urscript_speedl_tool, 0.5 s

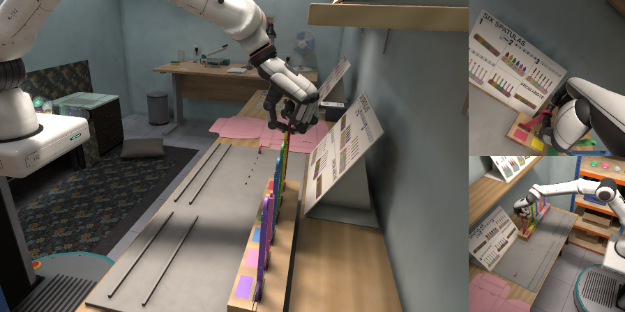R 144 290 768, -4 100 3, 96 4 -26, 0, tips 24 53 155, 26 78 157, 9 64 89, -15 61 80, -32 59 72. Base. Camera 1315, 1 42 91, 100 -3 0

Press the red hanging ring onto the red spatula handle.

speedl(in_tool([-0.004, -0.001, 0.005, 0.00, 0.00, 0.00]), a=5)
rq_move(254)
set_thumb([0.000, 0.000, 0.000])
set_index([0.000, 0.000, 0.000])
set_middle([0.000, 0.000, 0.000])
set_ring([0.000, 0.000, 0.000])
set_little([0.000, 0.000, 0.000])
set_base([0.000, 0.000, 0.000])
